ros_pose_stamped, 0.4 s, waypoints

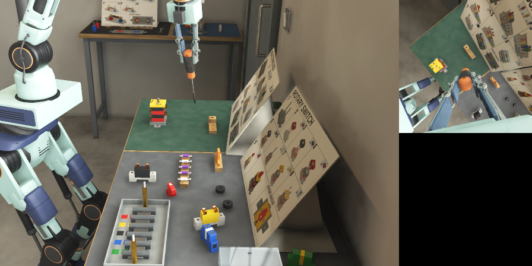R 540 141 299, 6 15 -99, 99 -10 4, 31. Base. Camera 956 -1118 681, -25 86 -45, 96 30 2
pose: {position: {x: 0.5399, y: 0.1408, z: 0.2991}, orientation: {x: -0.737, y: -0.671, z: -0.072, w: 0.036}}
gripper: {position: 0.0308}
base: {forward: 0.0000, left: 0.0000, turn_left: 0.000}

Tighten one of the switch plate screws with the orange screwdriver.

pose: {position: {x: 0.4491, y: 0.1997, z: 0.3050}, orientation: {x: -0.399, y: -0.917, z: -0.023, w: 0.004}}
gripper: {position: 0.0220}
base: {forward: -0.0001, left: 0.0006, turn_left: 0.000}
